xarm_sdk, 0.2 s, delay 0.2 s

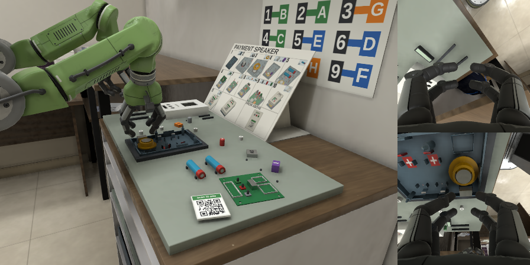R 407 -2 926, 0 35 -94, -100 0 -1, 37, tips 18 -23 146, 18 30 146, -18 22 147, -18 -22 147. L 386 235 965, 13 15 -98, -75 67 0, 20, tips 18 18 131, 18 -18 131, -18 -18 130, -18 18 131. Base. Camera 272 -703 1184, 37 85 -36, 92 -40 1
right.set_servo_cartesian([406.5, -1.9, 925.8, -179.6, 20.6, -89.8])
right.set_gripper_position(248)
right.move_thumb(18.4, -22.6, 146.5)
right.move_index(18.4, 30.1, 146.4)
right.move_middle(-18.4, 22.1, 146.8)
right.move_ring(-18.4, -21.9, 146.8)
left.set_servo_cartesian([386.0, 235.4, 965.5, 180.0, 11.2, -131.7])
left.set_gripper_position(134)
left.move_thumb(18.3, 17.8, 130.6)
left.move_index(18.4, -18.1, 130.6)
left.move_middle(-18.4, -17.8, 130.3)
left.move_ring(-18.4, 18.3, 130.6)
base.move(0.0, 0.0, 0.0)

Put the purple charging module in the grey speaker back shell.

right.set_servo_cartesian([450.3, -51.4, 947.2, -179.6, 22.9, -113.1])
right.set_gripper_position(230)
right.move_thumb(18.4, -24.7, 146.5)
right.move_index(18.4, 25.1, 146.6)
right.move_middle(-18.4, 24.9, 146.8)
right.move_ring(-18.4, -24.8, 146.8)
left.set_servo_cartesian([386.4, 235.3, 965.3, 180.0, 11.2, -131.7])
left.move_index(18.4, -18.7, 130.2)
left.move_middle(-18.4, -17.9, 130.3)
left.move_ring(-18.4, 18.1, 130.1)
base.move(0.0, -0.1, 0.0)
